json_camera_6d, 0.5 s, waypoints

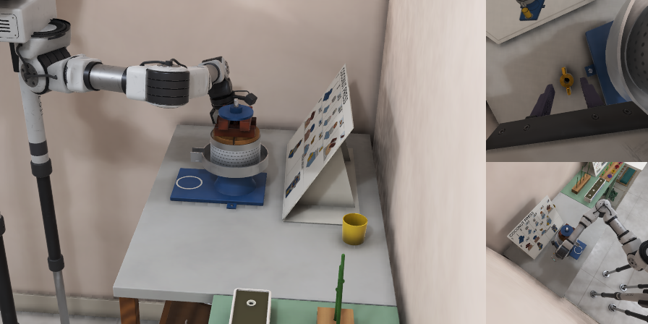R -17 -49 2022, 26 88 41, -21 46 -86, 50. Base. Camera 961, 2 -88 -47
{"arm": {"position": [-0.017, -0.049, 2.022], "rotation": [0.943, -0.138, -0.304, -0.210, 0.461, -0.862], "gripper": 0.050}, "base": [0.000, 0.000, 0.000]}

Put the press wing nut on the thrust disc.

{"arm": {"position": [-0.011, -0.013, 2.041], "rotation": [0.943, -0.138, -0.304, -0.211, 0.461, -0.862], "gripper": 0.050}, "base": [-0.001, 0.000, -0.001]}
